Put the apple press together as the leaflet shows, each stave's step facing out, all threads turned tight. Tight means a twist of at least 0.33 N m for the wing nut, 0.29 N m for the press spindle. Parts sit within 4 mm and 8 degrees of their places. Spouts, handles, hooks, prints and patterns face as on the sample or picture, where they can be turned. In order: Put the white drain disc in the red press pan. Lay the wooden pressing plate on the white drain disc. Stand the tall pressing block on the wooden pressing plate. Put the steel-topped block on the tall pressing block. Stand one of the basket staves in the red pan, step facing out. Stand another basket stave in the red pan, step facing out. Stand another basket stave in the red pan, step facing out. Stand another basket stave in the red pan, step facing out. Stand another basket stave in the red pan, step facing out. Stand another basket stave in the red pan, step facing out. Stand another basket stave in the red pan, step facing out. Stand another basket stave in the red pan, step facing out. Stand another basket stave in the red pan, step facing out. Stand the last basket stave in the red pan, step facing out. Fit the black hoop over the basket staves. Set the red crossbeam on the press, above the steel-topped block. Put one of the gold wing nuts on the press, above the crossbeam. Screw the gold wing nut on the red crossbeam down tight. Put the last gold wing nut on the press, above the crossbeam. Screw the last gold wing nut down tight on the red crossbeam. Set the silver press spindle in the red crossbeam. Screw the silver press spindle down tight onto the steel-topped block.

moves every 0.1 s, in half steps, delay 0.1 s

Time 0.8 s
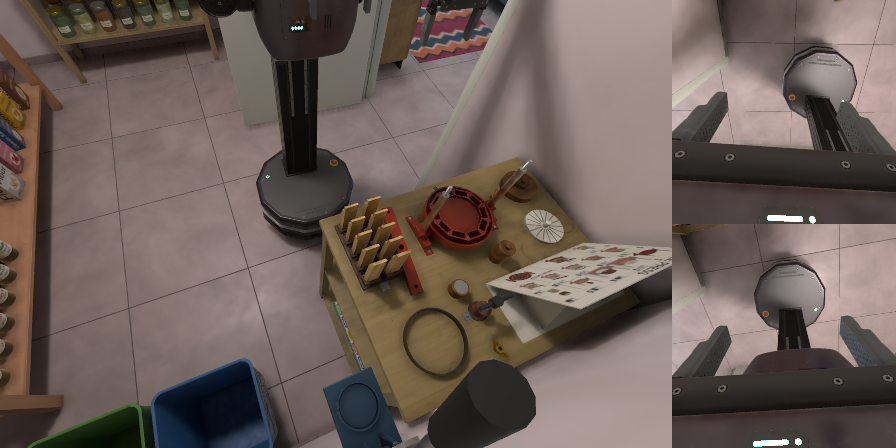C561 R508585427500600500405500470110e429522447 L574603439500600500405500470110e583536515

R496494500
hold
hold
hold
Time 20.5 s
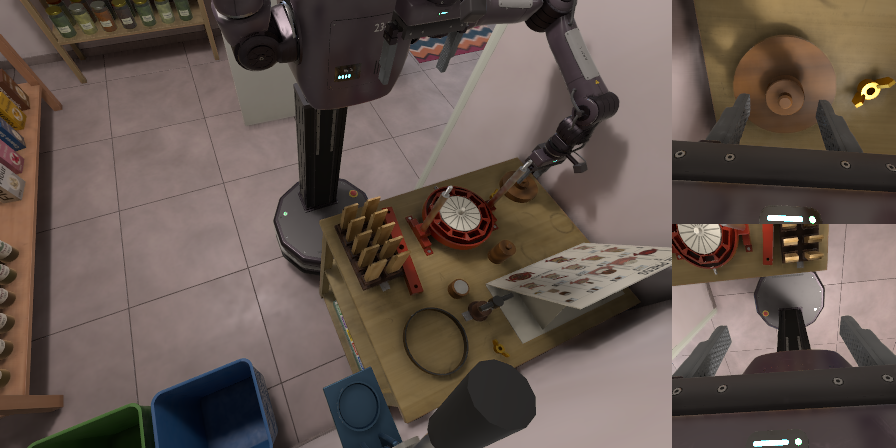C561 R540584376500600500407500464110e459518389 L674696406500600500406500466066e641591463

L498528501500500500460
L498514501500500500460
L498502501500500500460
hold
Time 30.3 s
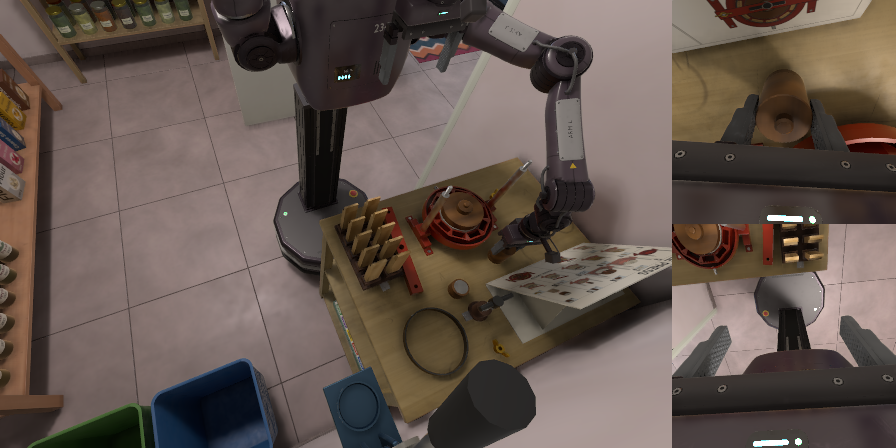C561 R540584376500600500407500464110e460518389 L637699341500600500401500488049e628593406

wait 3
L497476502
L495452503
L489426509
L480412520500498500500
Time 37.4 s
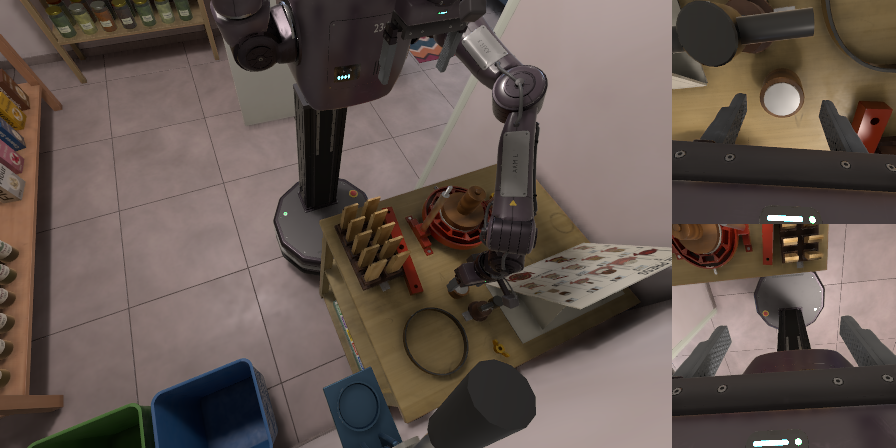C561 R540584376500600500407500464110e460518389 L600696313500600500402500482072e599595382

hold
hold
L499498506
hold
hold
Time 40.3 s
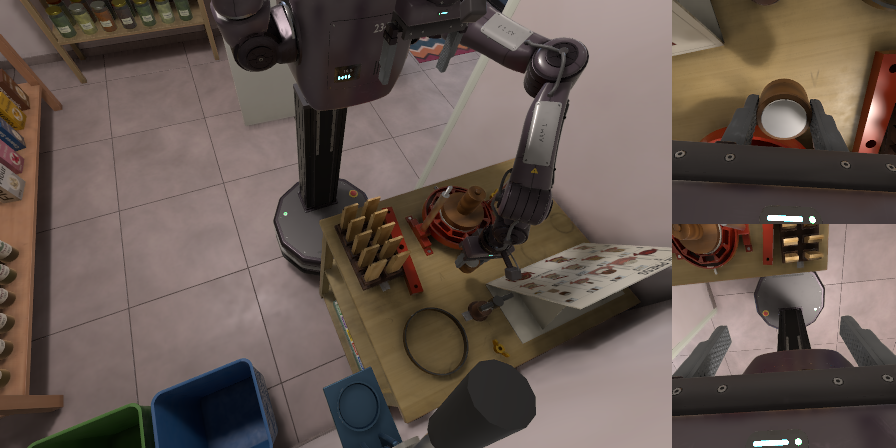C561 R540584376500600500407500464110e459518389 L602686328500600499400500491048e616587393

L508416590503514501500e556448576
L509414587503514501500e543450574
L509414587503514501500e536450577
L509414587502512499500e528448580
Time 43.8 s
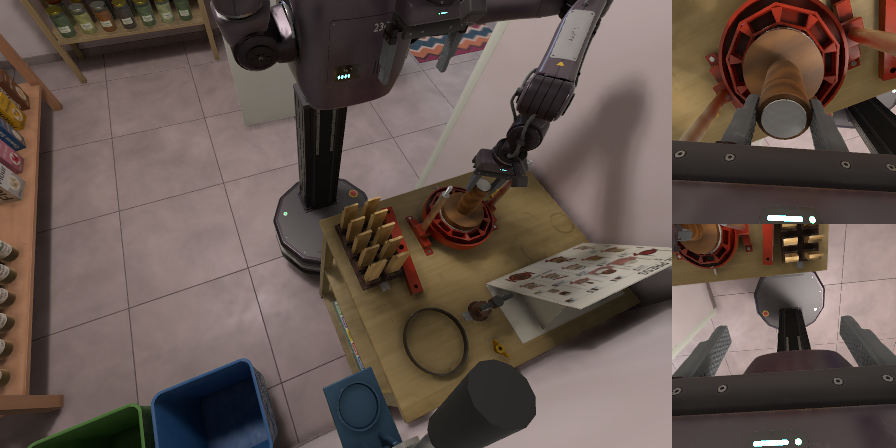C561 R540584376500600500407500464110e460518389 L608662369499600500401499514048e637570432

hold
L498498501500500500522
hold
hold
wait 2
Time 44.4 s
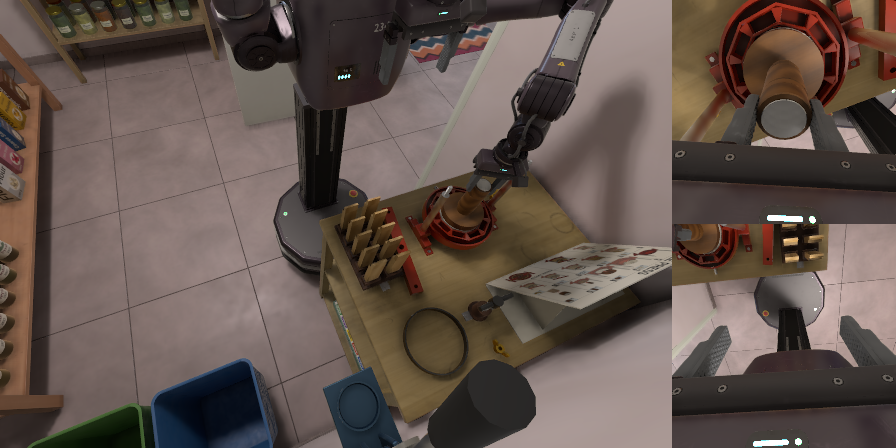C561 R540584376500600500407500464110e460518389 L608662369499600500401499514048e637570432

hold
L496498500
R489512498500506500500 L496486500
R477532491500514500500 L497466502
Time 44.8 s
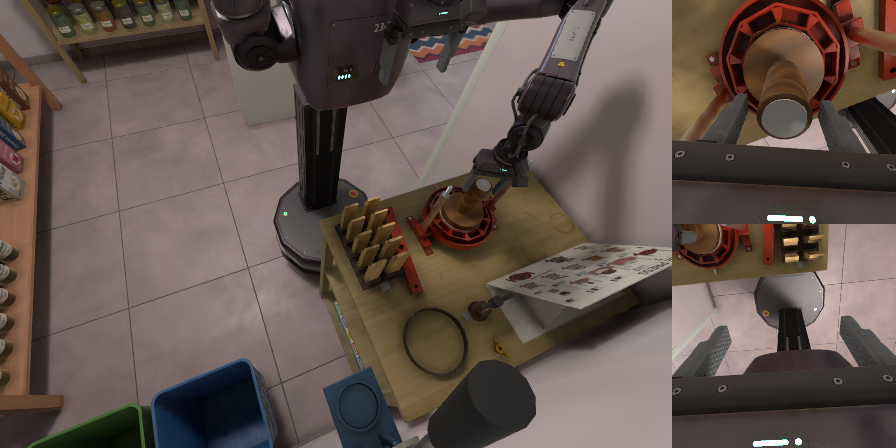C561 R540584376500600500407500464110e460518389 L608662369499600500401499514070e637570432

R463554483500524500500 L495450496499512498500
R451574477499534498500 L489442486499528498500e486468490
R443588470499540498500 L477446465502548499500e471446466
R439594468500542500500 L465456442502566499500e459446441
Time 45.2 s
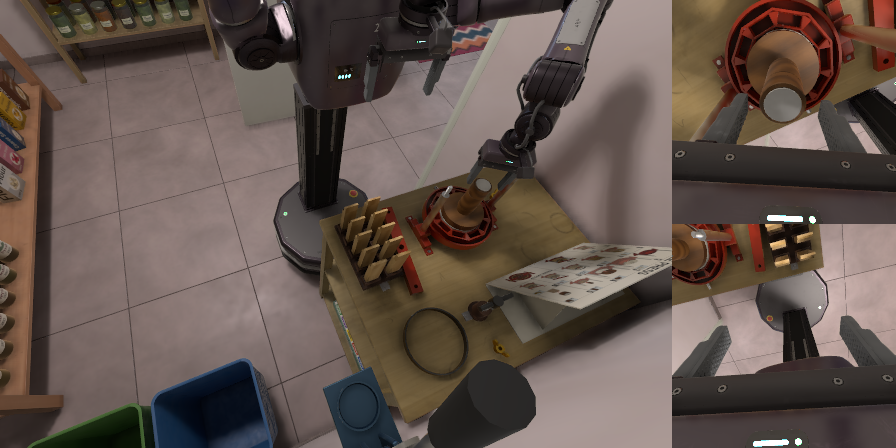C561 R534595372500600500402500481110e454522379 L607653368500600500403500524070e636566433

R439592465500544500500 L455470427500574500500e453460428
R441592464500544500500 L447484425500576500500e450472423
R442592466500542500500 L441496431500576500500e447482422
R440592467499542498500 L434504435498576501500e445488426
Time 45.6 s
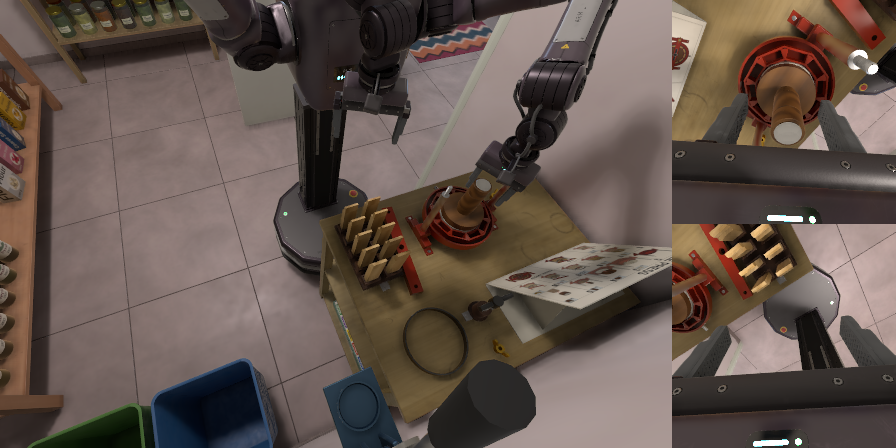C561 R521616364500600500401500514110e444531366 L598646353500600501429499570070e626556418

R439590468499542498500 L430508448498574501500e448496434
R437590469500542500500 L426506462500570500500e451500443
R437590472498542501500e464558463 L434504476500558500500
R438588474498542501500e459574462 L452502486498540501500
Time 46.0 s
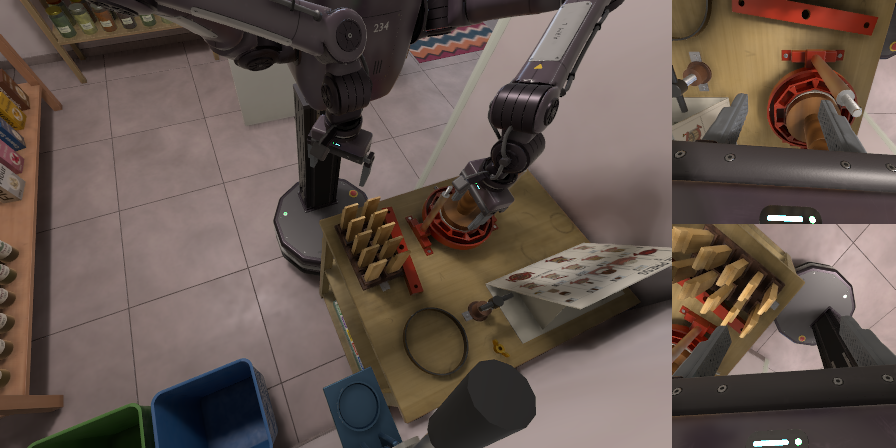C561 R507637356500600501411500545110e436542358 L583647341500600501477499597070e615554404

R438588474500534500500e451588465 L475500495498522501500
R436590475500522500500e450584478
R436590475498510501500e447584489
R437588476e447586499
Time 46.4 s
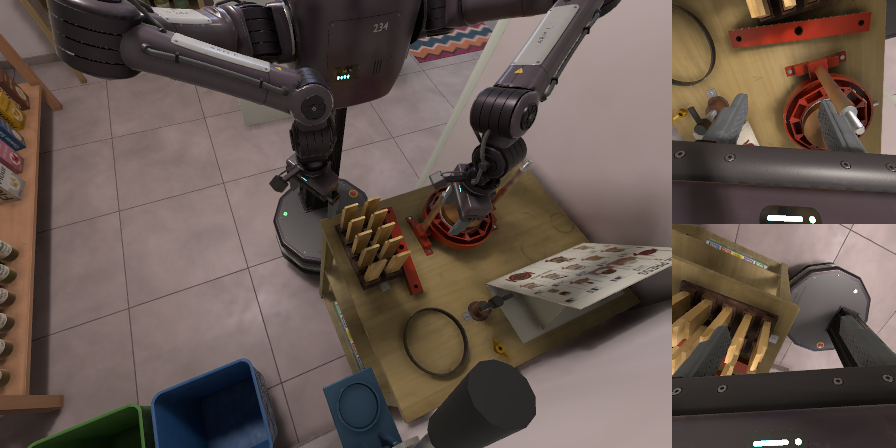C561 R493658350500600501425500566110e425559352 L576648338500600501498499600070e611554401

R438586478e446586509
R441580479e450578518
R451564484e463558520
R469540489e478540514
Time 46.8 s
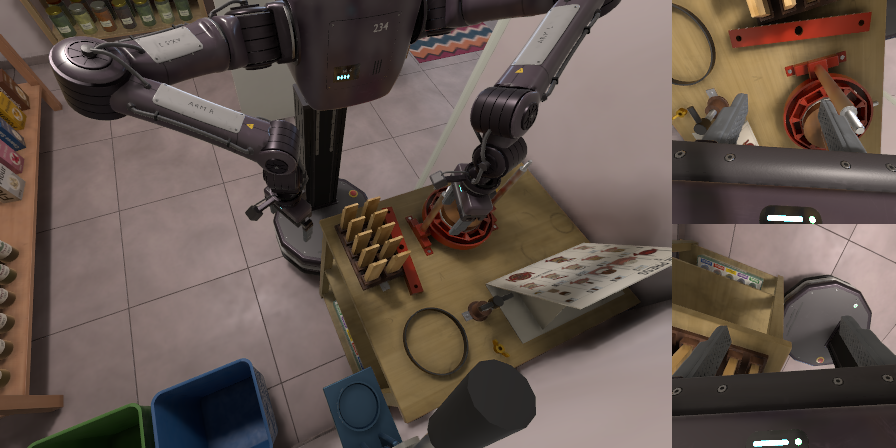C561 R479677345500600501426500567110e413578354 L576648338500600501497499600070e611554401

R485520495
R496506500
hold
hold
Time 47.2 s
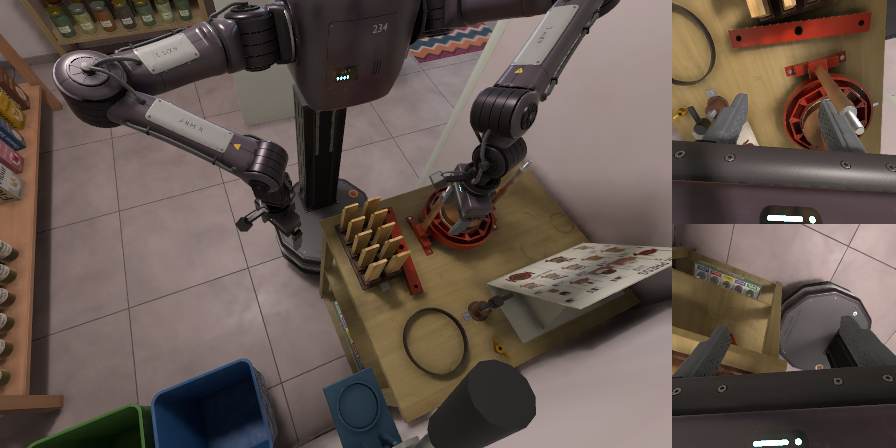C561 R475683343500600500426500567110e409584357 L576648338500600501497499600070e611554401

R501498502
hold
hold
R502496503 L502500506
hold
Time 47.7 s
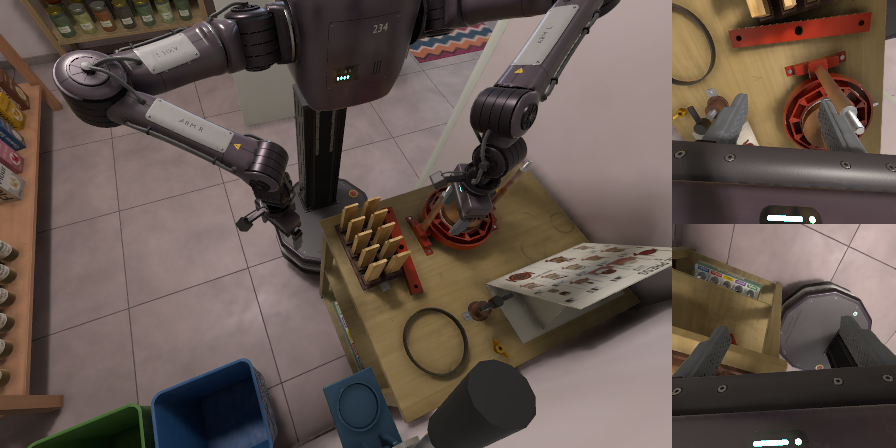C561 R475683343500600500426500567110e409584357 L576648338500600501497499600070e611554401

hold
R502498503
hold
B500499501
B499492508
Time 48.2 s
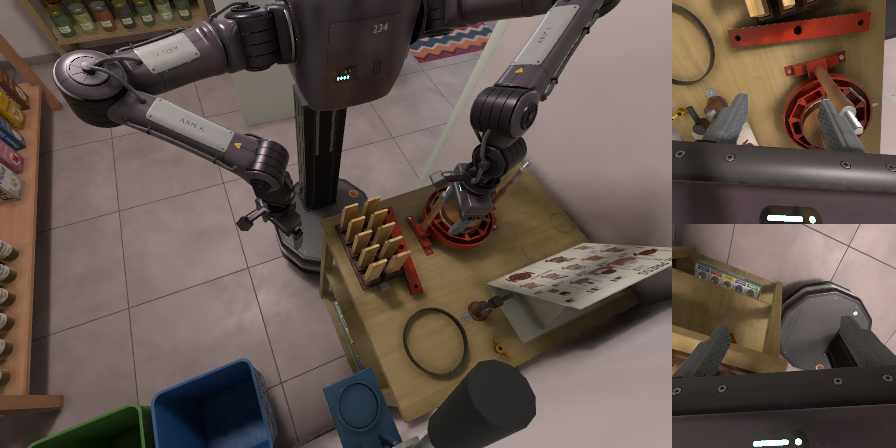C561 R475683343500600500426500567110e409584356 L576648339500600501497499600070e611554401

B497480520
B495467533
B494458543
B493451549
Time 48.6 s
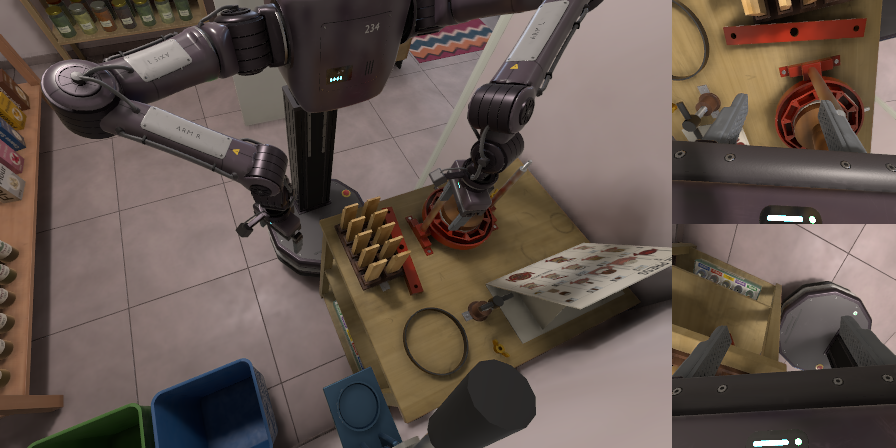C561 R474683339500600500421500561110e407584349 L575648342499600500490499599070e606554405

B493447553
B493445555
B493448553
L504500502 B494453548
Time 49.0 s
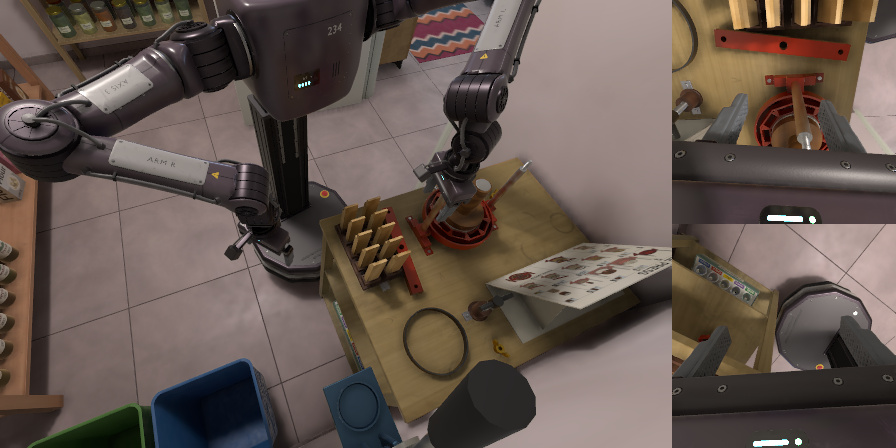C561 R468683328500600500412500547110e401584328 L567648347500600500474499596070e588554415

B495461540
B496471530
B497484518
hold
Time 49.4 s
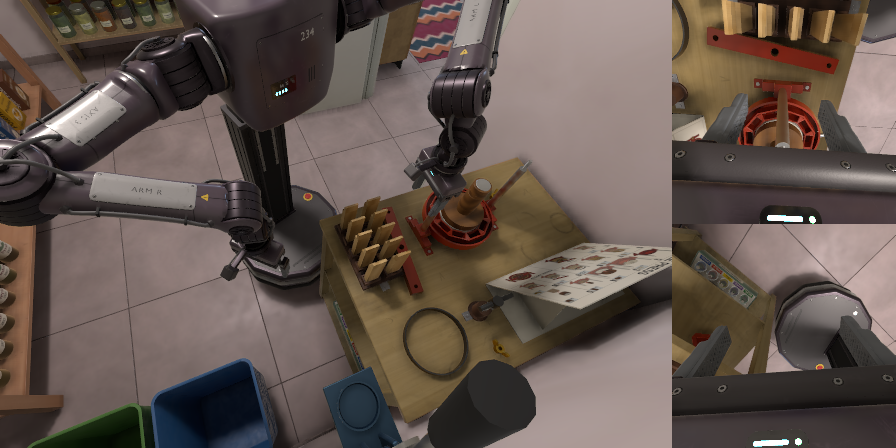C561 R465683320500600500407500537110e400584311 L562648350500600501463499593070e575554421

hold
hold
hold
hold
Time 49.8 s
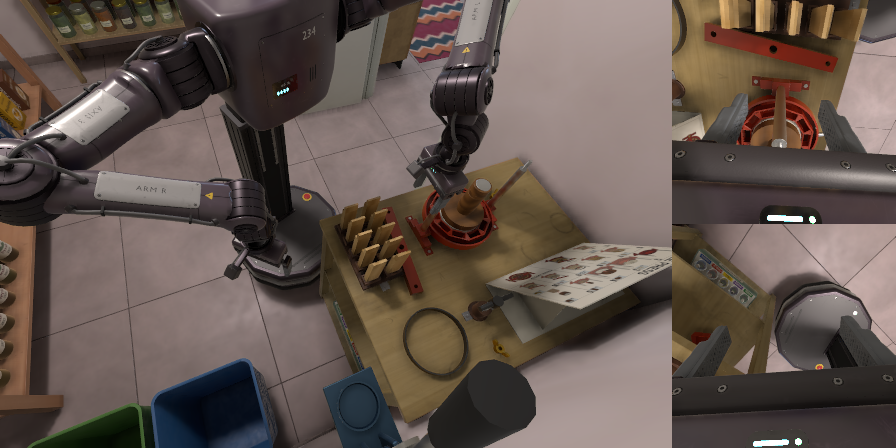C561 R467683321500600500407500537110e400584309 L563648351499600500462499593070e574554422

hold
hold
hold
hold
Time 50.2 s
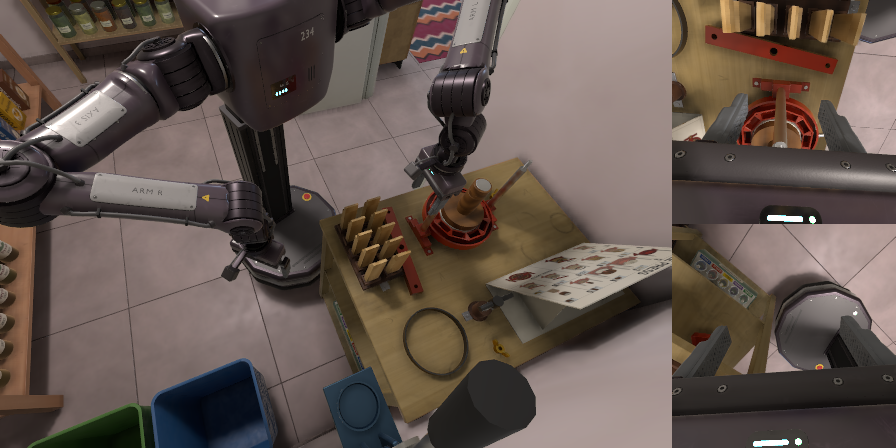C561 R466683320500600500407500537110e400584310 L562648351500600501463499593070e573554421

L494508483500500500460
L483520459500500500460
L475536435500500500460
L469548420
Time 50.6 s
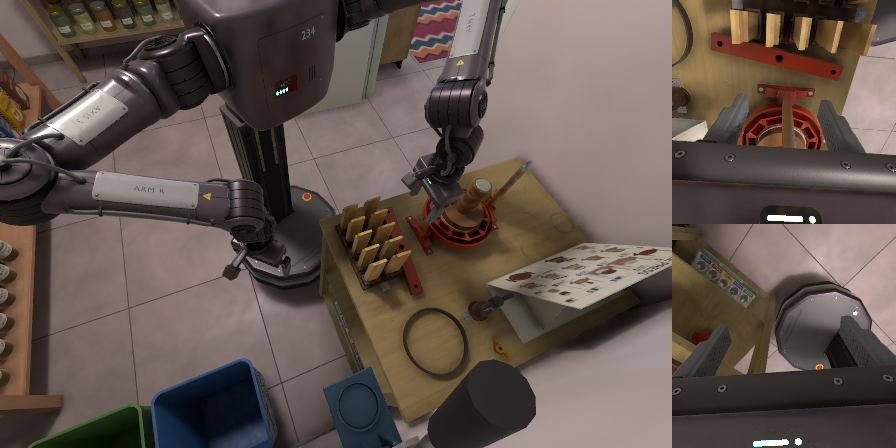C561 R466683320500600500407500537110e400584309 L560651344500600501462499593062e572556416

L467556416497500499469
L471556426
L482548454
L494538483
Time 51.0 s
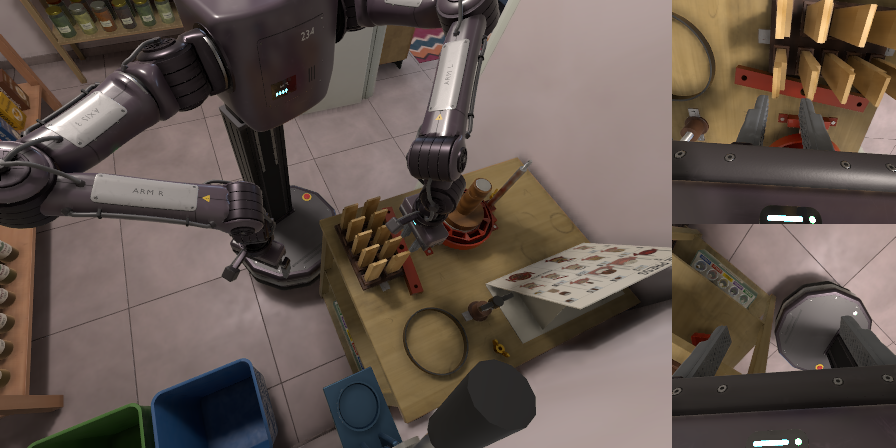C561 R466683320500600500407500537110e400584309 L554663327499600501463499593030e562565399

L501522497
hold
hold
hold
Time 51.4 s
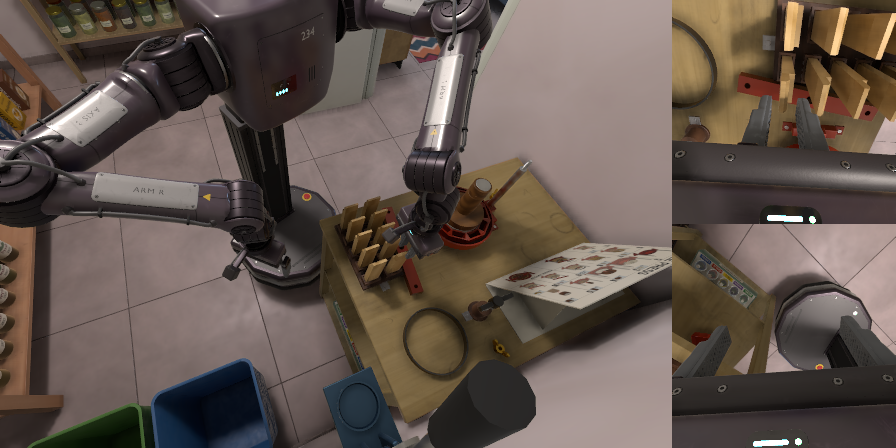C561 R466683320500600500407500537110e400584309 L554667325500600500462500593024e561570396

hold
hold
hold
L500520504500502500500
L499540503e490520485
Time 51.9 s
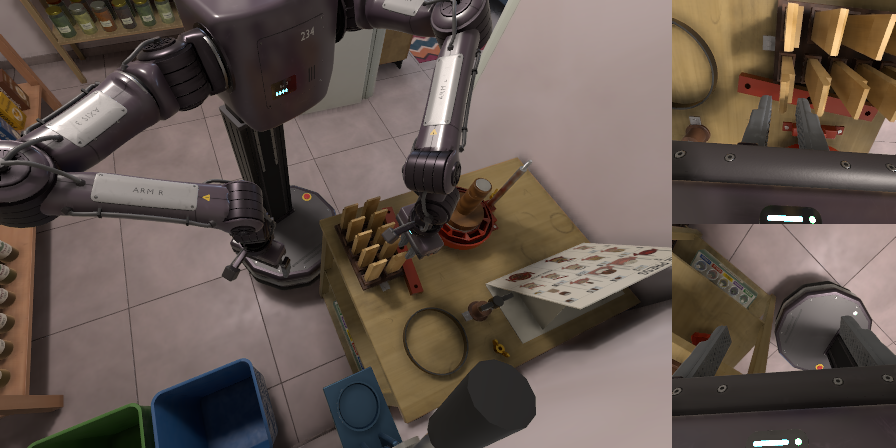C561 R466683320500600500407500537110e400584309 L553667325500600500462500593024e561569396

L499544503e489524483
L499536503500500500476
L500524504
L499508503
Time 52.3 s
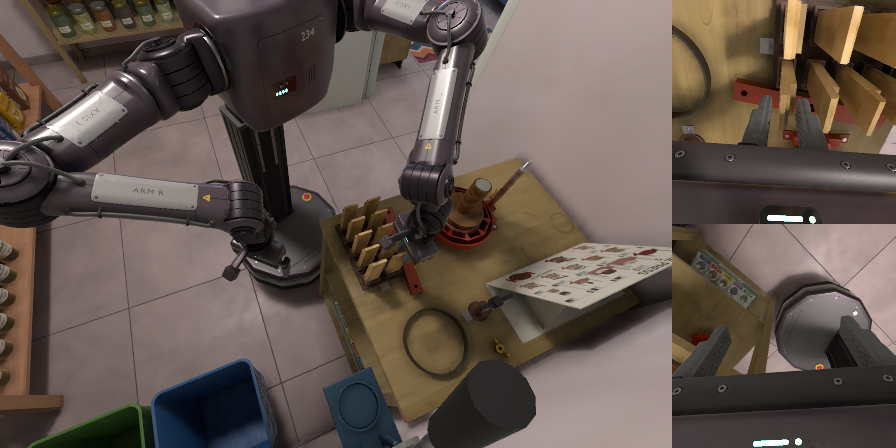C561 R466683320500600500407500537110e400584309 L553676325500600501463499593024e560574394

hold
hold
hold
hold
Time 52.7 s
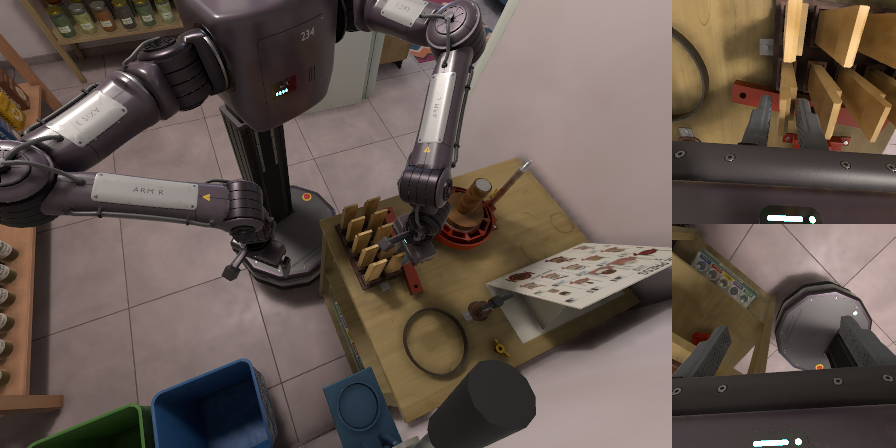C561 R466683320500600500407500537110e400584310 L553678325500600500463500593024e560575394

hold
hold
hold
L500480504
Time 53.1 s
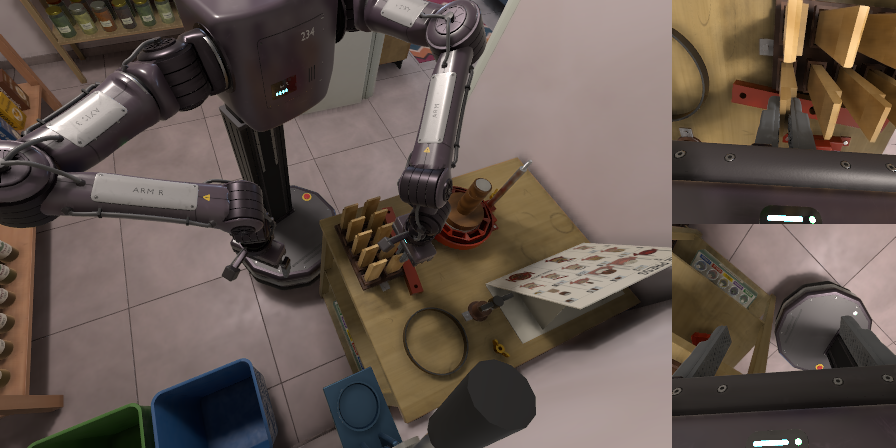C561 R466683320500600500407500537110e400584309 L553678325500600500463500593008e560575394

L500460504
L502450503500504500500
L507452507500510500500
L526458514500524500500
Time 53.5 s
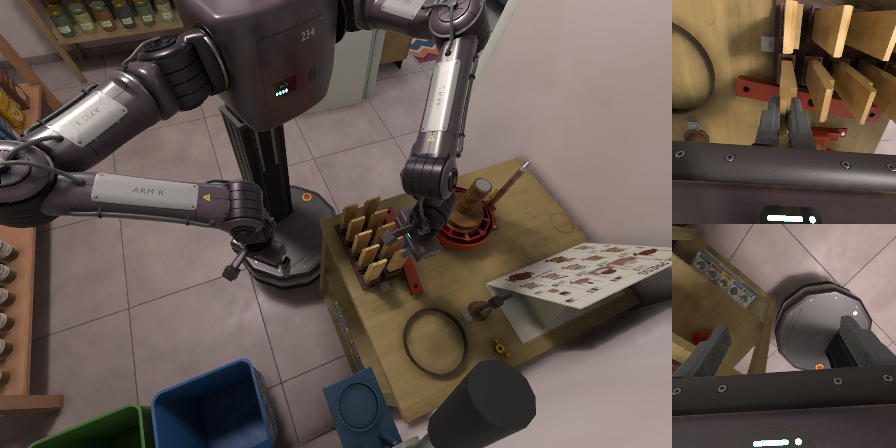C561 R466683320500600500407500537110e400584309 L554670325500600500465500594008e560571395

L551462524500542500500
L578464533500558500500e522476531
L593466540500570500500e533490536
L599470543500574500500e536500537
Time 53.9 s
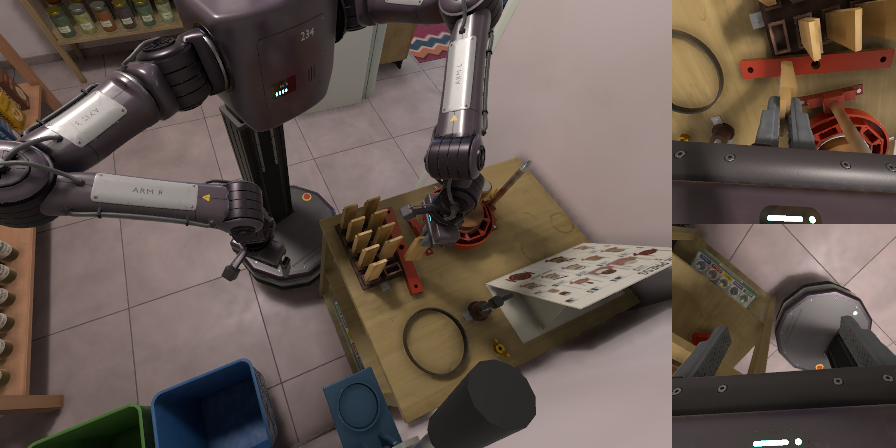C561 R466683320500600500407500537110e400584309 L567662331500600500500500600008e564564401

L601472542500576500500e531504533
L601472542500578500500e525506527
L603476541499578498500e520508520
L602480543499576498500e515506516
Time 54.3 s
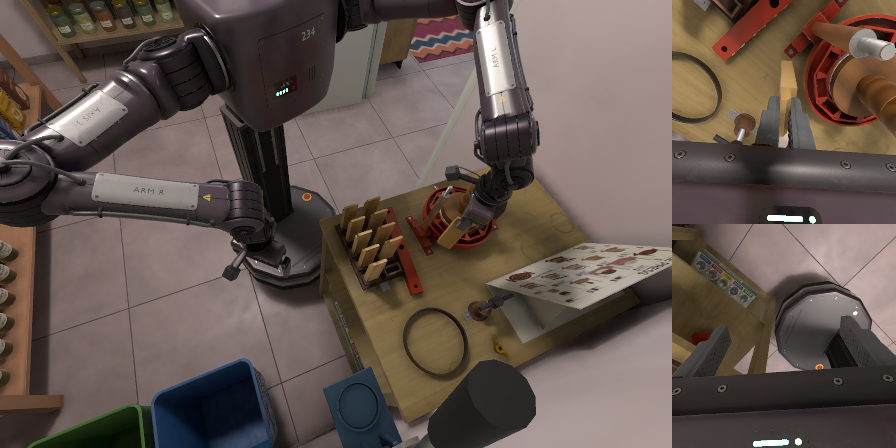C561 R466683320500600500407500537110e400584310 L589656339500600500555500583008e571564410

L598484551500576500500e515508516
L590488565502576499500e521508529
L582494578500576500500e525502539
L573496586500570500500e527502549
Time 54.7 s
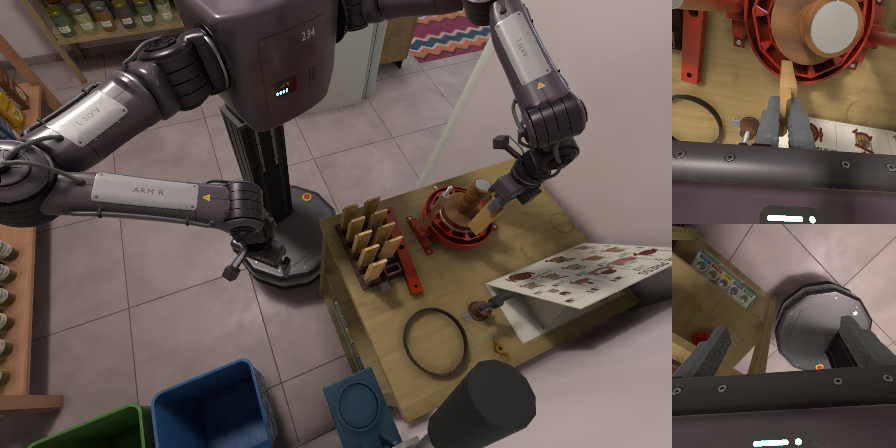C561 R466683320500600500407500537110e400584310 L610653351500600500592500540008e576564416

L565502586500556500500e527510552
L553518575500532500500e524522541
L540534558500512500500e519526526
L521540532e514530510
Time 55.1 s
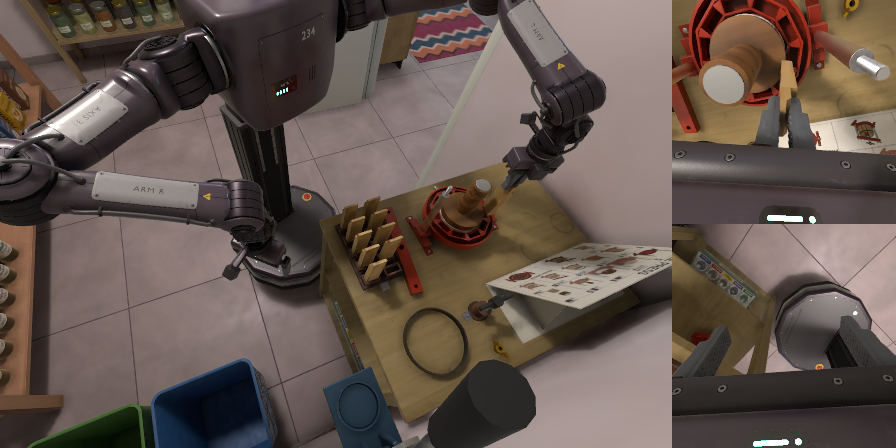C561 R466683320500600500407500537110e400584310 L624656368500600500600500507008e582566428

L505534511e510532501
L499520503
hold
hold
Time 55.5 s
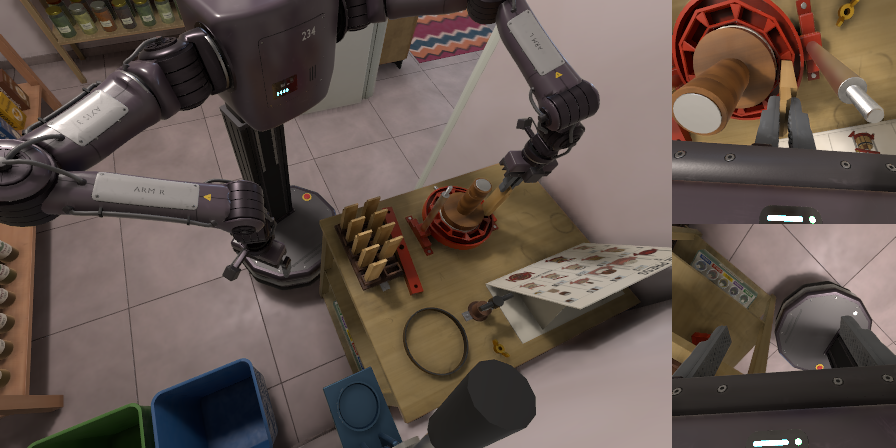C561 R466683320500600500407500537110e400584310 L626662371500600500600500507008e585571431

hold
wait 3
L496498500
hold
hold
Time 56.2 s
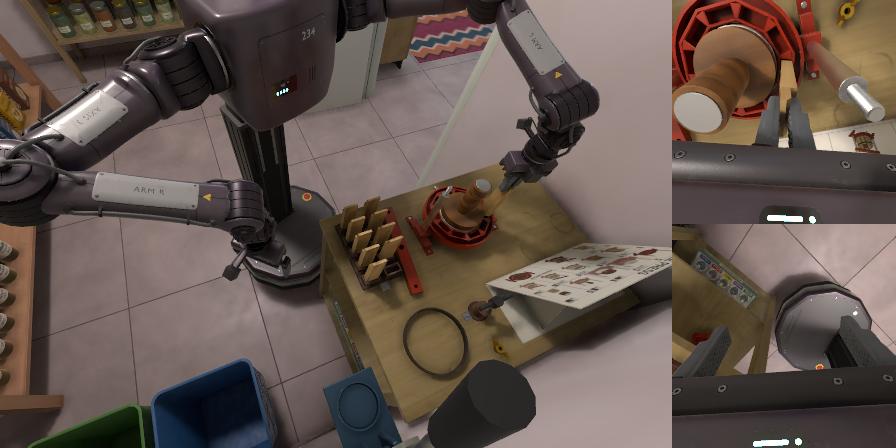C561 R466683320500600500407500537110e400584310 L626662370500600500600500507008e585571431

hold
L499500503
L499506503
L497510502
L497510502
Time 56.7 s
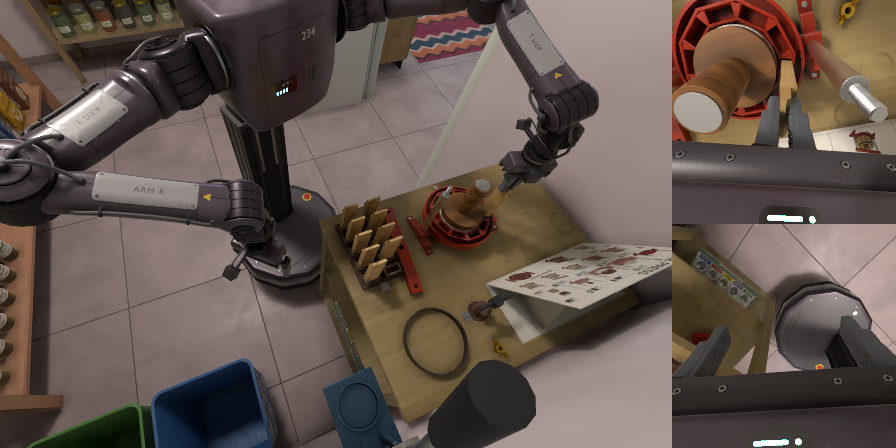C561 R466683320500600500407500537110e400584310 L626663370500600500600500507008e585571431

L498508504
L499508503
L499510503
L498510501
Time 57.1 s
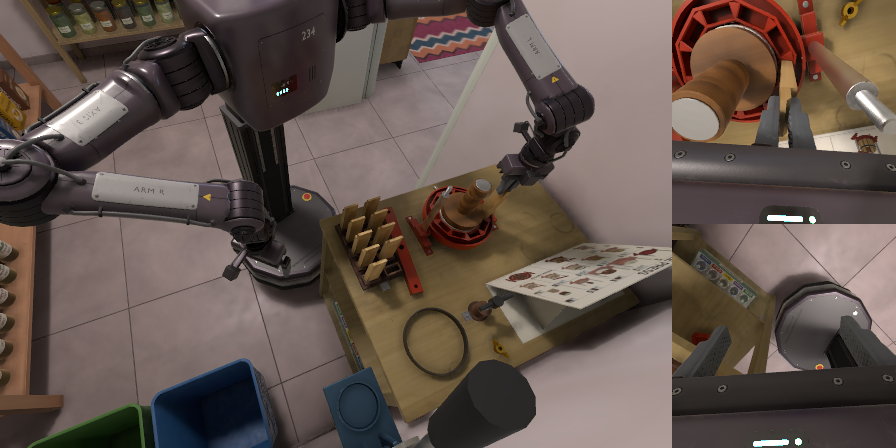C561 R466683320500600500407500537110e400584310 L626665370500600500600500507008e585573430

L497510502
L497508502
L499508503
L499510503
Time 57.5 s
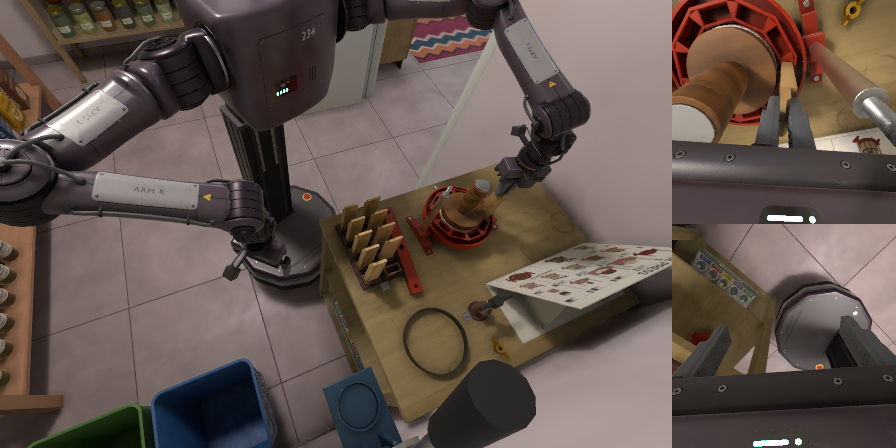C561 R466683320500600500407500537110e400584310 L626668370500600500600500507008e585574430

L498510504
L497508502
hold
hold
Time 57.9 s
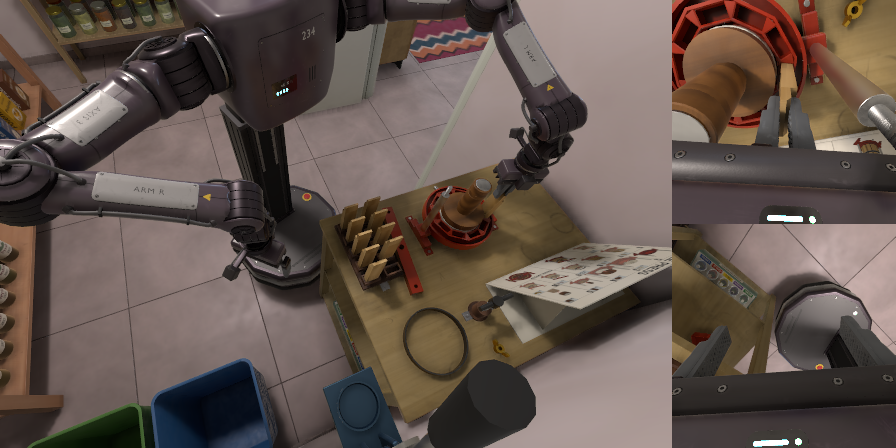C561 R466683320500600500407500537110e400584310 L626669370500600500600500507008e586575430

L499504503
hold
L498498501
hold
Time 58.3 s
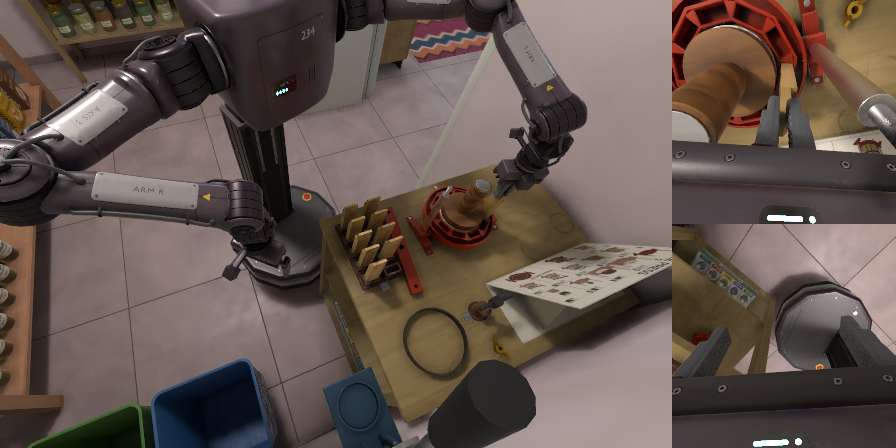C561 R466683320500600500407500537110e400584309 L626669370500600500600500507008e585575430

hold
hold
L498500504499500498514
hold
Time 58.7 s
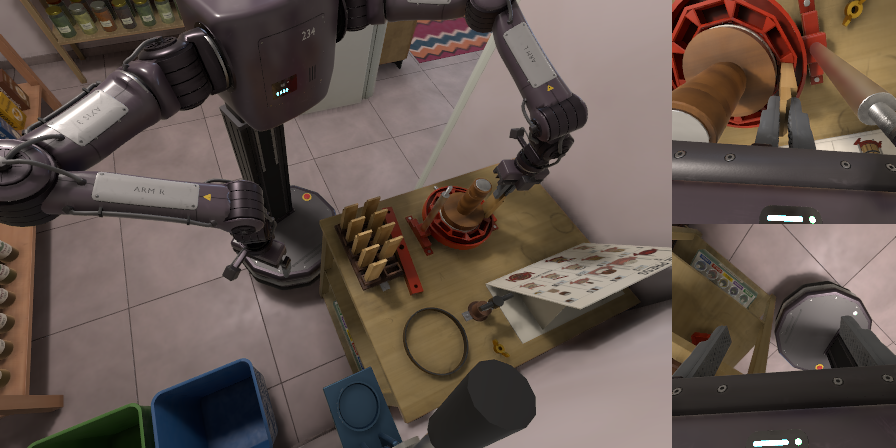C561 R466683320500600500407500537110e400584310 L626669370500600500600500507008e585575430

hold
hold
L499496503
L499480503
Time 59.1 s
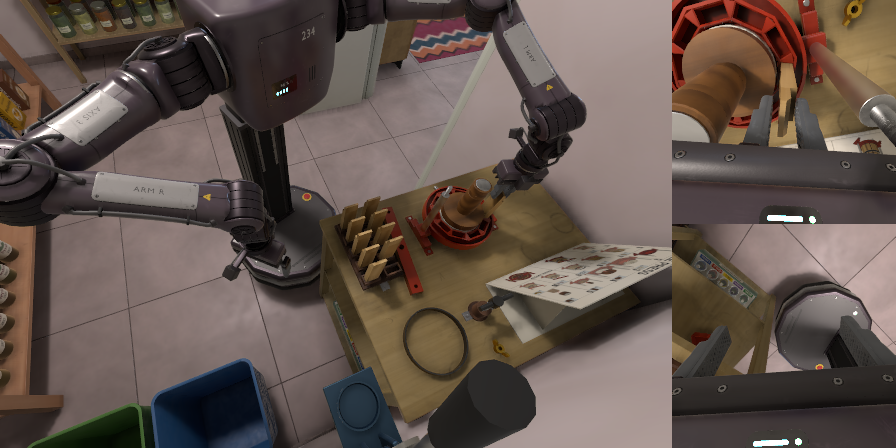C561 R466683320500600500407500537110e400584310 L626670370501600500600499507022e586575430

L497460502
L491448494500490500500
L484448482501476502503
L466458455500458500500
